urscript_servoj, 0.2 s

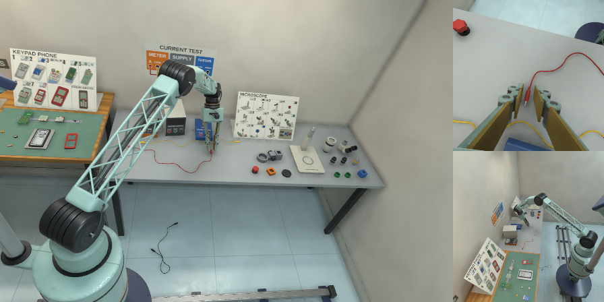R joints 19 62 66 -18 73 -30, 830 -381 771, -41 -18 -90, -35 94 -2, 26. Torso joints 37. Base. Camera -419 -396 1940, 73 -5 -69, 10 -98 17
servoj([0.3307, 1.0831, 1.1566, -0.3178, 1.2679, -0.5306])
rq_move(217)
set_torso([0.037])
set_base([0.000, 0.000, 0.0000])

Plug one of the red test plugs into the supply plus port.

servoj([0.3864, 0.9961, 1.2922, -0.1881, 1.0735, -0.5169])
set_base([0.000, 0.000, -0.0004])
